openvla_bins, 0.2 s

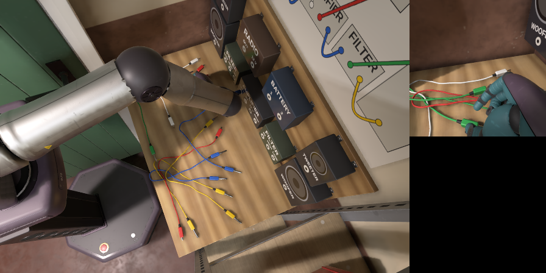R -70 -171 940, -67 18 72, 7 -95 31, 11, tips 15 28 124, 15 65 125, 6 43 74, -10 40 66, -22 39 60. Base. Camera 892, 4 -30 -95

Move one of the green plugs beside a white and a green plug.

123 131 138 128 128 127 30 128 128 128 128 128 128 128 128 128 128 128 128 128 128 128 128 128 128
